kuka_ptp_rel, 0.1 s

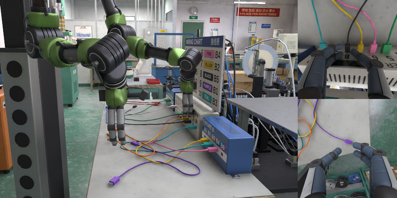R joints 37 -12 104 31 -114 52, 332 -348 132, 7 -5 -100, 11 -99 6, 28, tips 0 -23 145, 12 21 146, -12 22 147. L joints -23 17 63 -30 -99 -58, 516 84 89, 1 -8 -100, -15 98 -8, 16, tips 0 15 144, 12 -18 147, -12 -17 146. Torso joints 816. Base. Camera 497 -982 383, -13 97 -22, 99 13 0

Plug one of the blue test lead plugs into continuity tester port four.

R: GRIP(28.1)
L: PTP_REL {A1 0.46, A2 -2.81, A3 4.75, A4 -0.12, A5 -1.96, A6 -0.94}
L: GRIP(18.4)
